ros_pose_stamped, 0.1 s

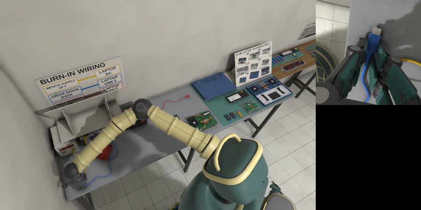R 741 232 23, 3 5 -100, 82 -58 0, 15. Base. Camera 175 324 1325, 32 -53 -79, -83 -55 3
pose: {position: {x: 0.7409, y: 0.2319, z: 0.0235}, orientation: {x: -0.888, y: -0.460, z: -0.025, w: 0.014}}
gripper: {position: 0.0148}
base: {forward: 0.0000, left: 0.0000, turn_left: 0.000}

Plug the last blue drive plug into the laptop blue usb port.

pose: {position: {x: 0.7407, y: 0.2227, z: 0.0652}, orientation: {x: -0.892, y: -0.452, z: -0.025, w: 0.014}}
gripper: {position: 0.0000}
base: {forward: -0.0001, left: 0.0000, turn_left: 0.000}
